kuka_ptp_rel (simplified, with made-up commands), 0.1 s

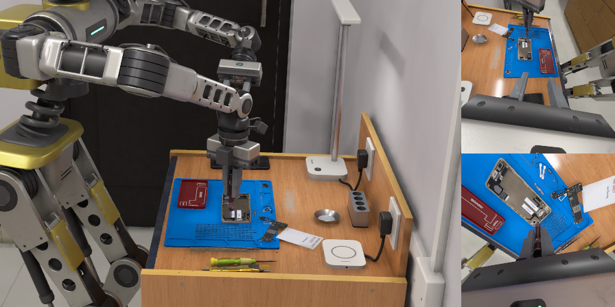R joints 94 21 -117 89 -86 65 -3, 455 -78 84, 0 0 -100, 94 -34 0, 11. L joints 36 75 -46 105 -52 67 -79, 380 235 184, 0 -80 -60, -100 0 0, 40. Torso joints 389. Base. Camera 797 -1607 825, -20 90 -38, 97 23 3

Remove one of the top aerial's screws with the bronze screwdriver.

R: PTP_REL {A1 1.08, A2 -0.34, A3 -1.40, A4 0.19, A5 1.12, A6 -1.05, A7 11.73}
R: GRIP(0.0)
L: PTP_REL {A1 0.07, A2 0.05, A3 0.04, A4 0.07, A5 0.03, A6 0.05, A7 0.10}
SET_torso({t1 -0.8})
